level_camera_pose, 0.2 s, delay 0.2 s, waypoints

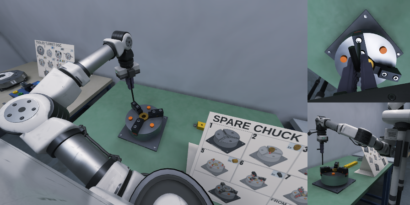R -127 333 472, 0 100 0, 78 0 63, 8. Base. Camera 613, 0 70 72, 100 0 0
R468583368500600500578500563008 B500500500

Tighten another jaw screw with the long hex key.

R469579367500600500502500600000
